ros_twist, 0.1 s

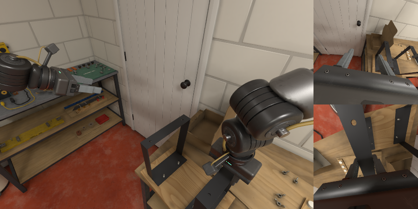R 410 -147 279, 11 -9 -99, 63 78 0, 40. L 555 321 457, 66 -56 -50, -64 -77 0, 70. Base. Camera 137 15 726, 78 14 -60, 18 -98 0

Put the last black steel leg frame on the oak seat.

right_twist: {linear: {x: -0.002, y: 0.003, z: -0.022}, angular: {x: 0.00, y: 0.00, z: 0.00}}
right_gripper: {position: 0.000}
left_twist: {linear: {x: 0.000, y: 0.000, z: 0.000}, angular: {x: 0.00, y: 0.00, z: 0.00}}
left_gripper: {position: 0.070}
cmd_vel: {linear: {x: 0.000, y: 0.000}, angular: {z: 0.00}}
